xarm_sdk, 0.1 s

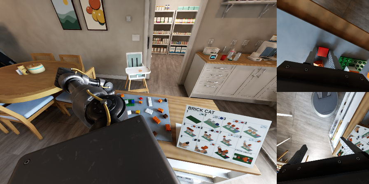R 364 -129 369, 0 0 -100, 0 100 0, 110. L 85 675 21, 0 0 -100, 36 93 0, 40. Base. Head 67 39. Camera 83 79 691, 30 72 -63, 92 -39 0
right.set_servo_cartesian([364.3, -129.5, 369.5, 180.0, 0.0, -180.0])
right.set_gripper_position(850)
left.set_servo_cartesian([84.9, 675.2, 20.5, -180.0, 0.0, 159.1])
left.set_gripper_position(308)
base.move(0.0, 0.0, 0.0)
head.move(67.1, 38.9)

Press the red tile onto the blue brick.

right.set_servo_cartesian([364.4, -129.4, 369.4, 180.0, 0.0, -180.0])
left.set_servo_cartesian([85.2, 675.6, 21.4, -180.0, 0.0, 159.1])
left.set_gripper_position(0)
